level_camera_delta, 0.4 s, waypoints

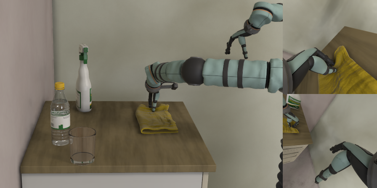R 396 381 1764, 0 100 0, -59 0 81, 81, tips 13 -10 103, 18 89 104, 3 90 105. L 69 609 1725, 0 100 2, 12 2 -99, 5, tips 12 -29 106, 18 -46 107, 3 -48 106. Camera 627, 1 30 95, 100 -3 0

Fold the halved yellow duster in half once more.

R499500500 L500489496499500500495t505463481i497524487m501516493
